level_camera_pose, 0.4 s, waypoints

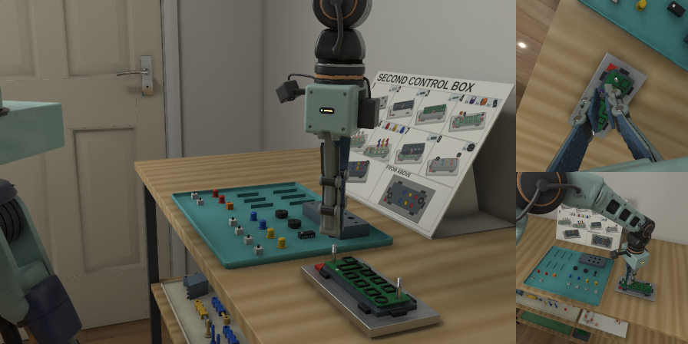R 102 235 693, -1 100 0, 41 0 91, 10. Base. Camera 338, 0 24 97, 100 0 0
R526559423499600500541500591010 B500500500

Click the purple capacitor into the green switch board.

R536560405500600500541500591000
